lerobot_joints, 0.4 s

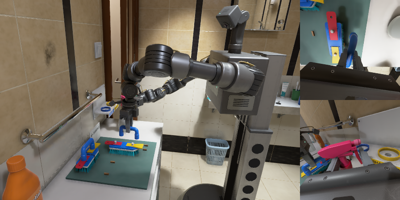R joints 49 31 -74 103 12 -23 -127, 643 -26 164, 75 65 -6, 65 -76 0, 54. L joints 104 19 -118 91 -66 14 145, 564 175 106, 0 -1 -100, -28 -96 1, 17. Torso joints 710. Base. Camera 415 1064 568, 5 -95 -32, -100 -7 3
{"right_j1.pos": 49.2, "right_j2.pos": 31.2, "right_j3.pos": -74.5, "right_j4.pos": 103.0, "right_j5.pos": 12.2, "right_j6.pos": -23.4, "right_j7.pos": -126.6, "right_grip.pos": 49, "left_j1.pos": 104.3, "left_j2.pos": 18.9, "left_j3.pos": -118.0, "left_j4.pos": 90.5, "left_j5.pos": -66.2, "left_j6.pos": 13.6, "left_j7.pos": 145.2, "left_grip.pos": 16, "t1.pos": 710.3, "forward.pos": 0.0, "left.pos": 0.0, "turn_left.pos": 0.0}

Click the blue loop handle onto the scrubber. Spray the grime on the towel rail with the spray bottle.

{"right_j1.pos": 49.2, "right_j2.pos": 31.2, "right_j3.pos": -74.5, "right_j4.pos": 102.9, "right_j5.pos": 12.2, "right_j6.pos": -23.4, "right_j7.pos": -126.5, "right_grip.pos": 47, "left_j1.pos": 105.1, "left_j2.pos": 24.8, "left_j3.pos": -117.9, "left_j4.pos": 88.0, "left_j5.pos": -68.5, "left_j6.pos": 14.7, "left_j7.pos": 147.2, "left_grip.pos": 0, "t1.pos": 710.3, "forward.pos": -0.1, "left.pos": 0.0, "turn_left.pos": 0.0}
